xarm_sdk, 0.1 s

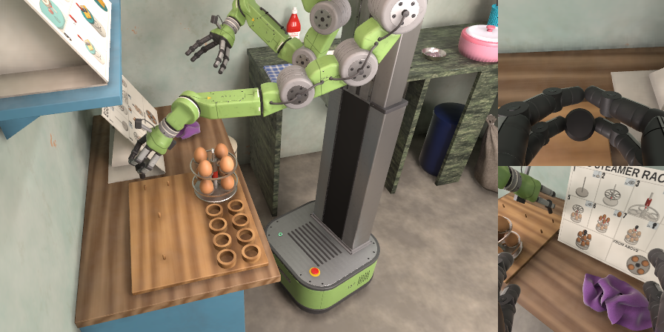R 359 -347 284, 81 21 -55, 25 -97 0, 126, tips 18 -74 147, 18 74 147, -18 74 147, -18 -74 147. L 723 -131 126, 65 -27 -71, -39 -92 0, 0, tips 18 10 143, 18 -5 140, -18 -22 146, -18 20 146. Base. Camera 930 852 884, -41 -65 -63, -84 54 -1
right.set_servo_cartesian([359.3, -347.3, 284.0, 179.8, -56.9, 14.4])
right.set_gripper_position(850)
right.move_thumb(18.4, -73.8, 146.7)
right.move_index(18.4, 73.6, 146.7)
right.move_middle(-18.4, 73.6, 146.7)
right.move_ring(-18.4, -73.6, 146.7)
left.set_servo_cartesian([722.6, -130.9, 126.0, -179.9, -45.2, -22.9])
left.set_gripper_position(0)
left.move_thumb(18.4, 10.3, 142.6)
left.move_index(18.4, -4.8, 140.3)
left.move_middle(-18.4, -21.8, 146.0)
left.move_ring(-18.4, 20.1, 146.0)
base.move(0.0, 0.0, 0.0)

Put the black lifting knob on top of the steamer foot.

right.set_servo_cartesian([359.2, -347.7, 293.2, 179.8, -57.0, 14.4])
left.set_servo_cartesian([722.4, -131.3, 135.0, -179.8, -45.1, -23.0])
left.move_thumb(18.4, 9.6, 142.0)
left.move_index(18.4, -4.5, 140.2)
left.move_middle(-18.4, -3.6, 139.5)
left.move_ring(-18.4, 1.4, 139.0)
